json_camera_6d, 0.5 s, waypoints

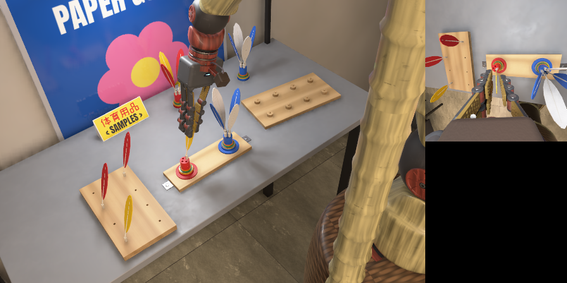R -52 -39 1074, -17 82 55, 78 -24 58, 15. Base. Camera 873, -7 -71 -70
{"arm": {"position": [-0.052, -0.039, 1.074], "rotation": [-0.603, -0.528, 0.598, 0.781, -0.235, 0.579], "gripper": 0.015}, "base": [0.000, 0.000, 0.000]}

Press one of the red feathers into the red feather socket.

{"arm": {"position": [-0.050, -0.097, 1.041], "rotation": [-0.603, -0.528, 0.598, 0.780, -0.235, 0.580], "gripper": 0.022}, "base": [0.000, 0.000, 0.000]}
